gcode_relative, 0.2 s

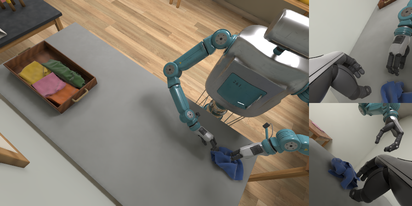R 415 40 855, 12 60 -79, 17 77 61, 36, tips 15 22 124, 21 72 126, 4 72 125. L 443 139 1011, 0 0 -100, -82 58 0, 34, tips 15 -23 124, 21 -71 125, 4 -71 125. Base. Camera 870 -165 1792, -45 -20 -87, -58 80 12

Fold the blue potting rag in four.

T1 G91 G1 X4.5 Y5.6 Z-1.3 A0.1 B-0.5 C1.5 S36.0
T2 G91 G1 X0.0 Y0.0 Z0.0 A0.0 B0.0 C0.0 S33.8
